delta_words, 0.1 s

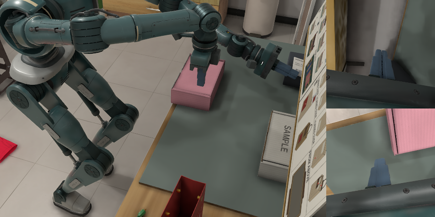R 113 695 897, 0 100 0, 33 -1 94, 0. L 431 756 1013, 85 22 -48, -18 98 12, 0. Base. Camera 851, 0 67 75, 100 0 0

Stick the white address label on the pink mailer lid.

R right 0 tipaway 0 open 1 L left 14 up 3 away 9 B500500500
